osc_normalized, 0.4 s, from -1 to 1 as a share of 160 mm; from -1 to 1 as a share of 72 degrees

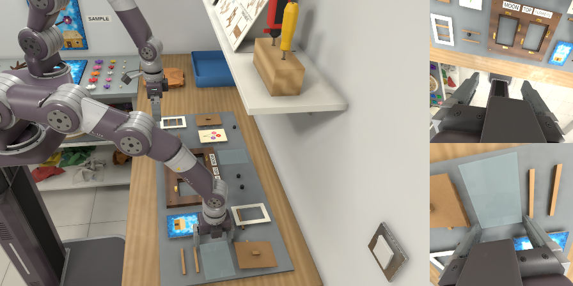R 555 -313 822, 0 0 -100, -100 -3 0, 93. L 408 69 1084, 0 0 -100, 0 -100 0, 94. Base. Camera 432 -909 1709, 15 77 -62, 99 -17 3

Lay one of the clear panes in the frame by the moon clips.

[0.000, 0.000, 0.000, 0.000, 0.000, 0.000, -0.82, 0.000, 0.000, 0.000, 0.000, 0.000, 0.000, -1.00, 0.000, 0.000, 0.000]
